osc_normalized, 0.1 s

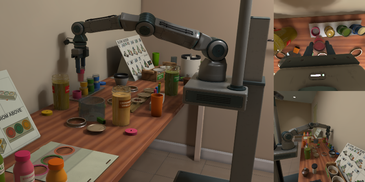R 740 195 166, 0 -1 -100, -1 -100 1, 41. Base. Camera -125 1772 569, 31 -91 -28, -94 -33 3

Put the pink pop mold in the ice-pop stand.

[0.014, 0.023, -0.074, -0.001, -0.001, -0.009, 0.32, 0.000, 0.000, 0.000]
